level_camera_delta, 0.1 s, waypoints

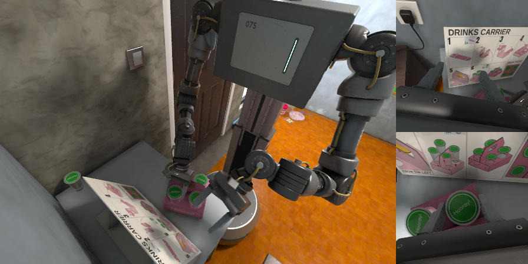R -56 722 386, -17 90 -40, -92 -1 38, 64. L 50 517 212, -64 67 -38, -51 0 86, 72. Base. Camera 1581, 4 69 73, 100 -6 0

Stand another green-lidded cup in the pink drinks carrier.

R499501500500501499508 L501500500500501500500 B500500500
